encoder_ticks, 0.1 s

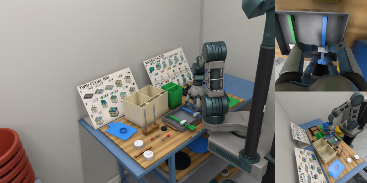R joints -49 86 4 132 -7 49 100, 391 -5 87, -2 12 -99, -66 -74 -8, 35, tips 0 -27 157, 28 0 157, 0 27 157, -27 0 157. Torso joints 575. Base. Camera -431 1003 926, 72 -50 -48, -61 -79 -10
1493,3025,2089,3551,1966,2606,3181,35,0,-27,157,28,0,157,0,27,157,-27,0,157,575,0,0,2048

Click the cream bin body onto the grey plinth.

1479,2965,2054,3485,1948,2692,3158,17,0,-19,154,15,0,152,0,13,152,-14,0,152,575,0,0,2048
